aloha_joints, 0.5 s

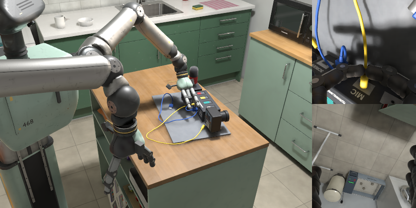R joints 130 4 -110 93 -71 39 89, 484 37 281, 0 0 -100, 0 100 0, 126, tips 0 -75 145, 23 74 147, 0 74 147, -23 74 147. L joints 36 116 -104 83 5 47 57, 202 728 38, 47 -24 -85, -70 48 -52, 0, tips 0 11 129, 23 -85 142, 0 -6 131, -23 -84 142. Torso joints 774. Base. Camera 946 -376 900, -55 63 -54, 76 66 0
[0.625, 2.025, -1.806, 1.445, 0.091, 0.816, 0.994, 0.00, 0.000, 0.011, 0.129, 0.023, -0.085, 0.142, 0.000, -0.006, 0.131, -0.023, -0.084, 0.142, 2.273, 0.066, -1.920, 1.620, -1.237, 0.685, 1.546, 1.00, 0.000, -0.075, 0.145, 0.023, 0.074, 0.147, 0.000, 0.074, 0.147, -0.023, 0.074, 0.147, 0.774, 0.000, 0.000, 0.000]

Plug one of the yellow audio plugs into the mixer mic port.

[0.621, 2.037, -1.801, 1.445, 0.088, 0.829, 0.995, 0.17, 0.000, 0.020, 0.130, 0.023, -0.102, 0.130, 0.000, -0.018, 0.130, -0.023, -0.102, 0.130, 2.273, 0.064, -1.920, 1.618, -1.237, 0.686, 1.546, 1.00, 0.000, -0.075, 0.145, 0.023, 0.074, 0.147, 0.000, 0.074, 0.147, -0.023, 0.074, 0.147, 0.774, 0.000, 0.000, 0.000]
